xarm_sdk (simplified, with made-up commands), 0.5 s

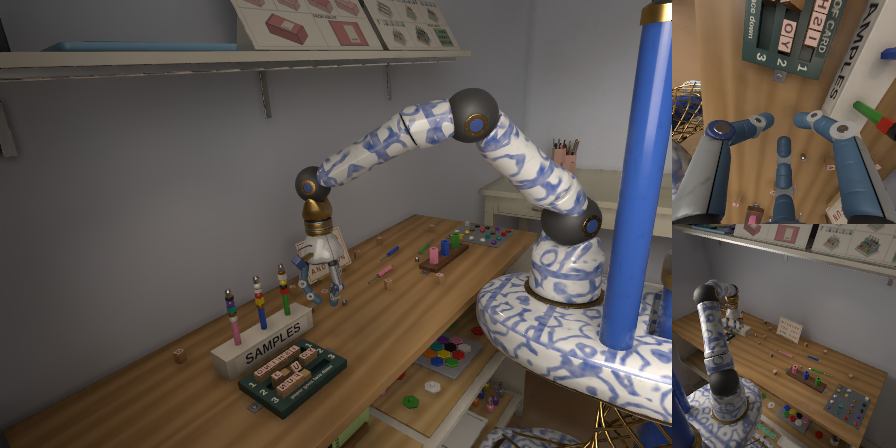R 445 361 110, -6 3 -100, 95 -29 -7, 27, tips 0 -22 146, 19 11 146, -18 11 147. Base. Camera -116 929 546, 64 -70 -32, -76 -65 -9
arm.set_servo_cartesian([445.1, 360.6, 109.6, -176.1, -0.5, 72.8])
arm.set_gripper_position(160)
arm.move_thumb(0.0, -21.6, 146.4)
arm.move_index(18.6, 10.7, 146.4)
arm.move_middle(-18.2, 10.7, 146.8)
base.move(0.0, 0.0, 0.0)

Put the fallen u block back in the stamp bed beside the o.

arm.set_servo_cartesian([418.0, 488.0, 88.1, -176.1, -0.3, 88.4])
arm.set_gripper_position(161)
arm.move_thumb(0.0, -21.5, 146.8)
arm.move_index(18.2, 10.9, 147.0)
arm.move_middle(-18.4, 10.9, 146.9)
base.move(-0.1, 0.0, 0.0)
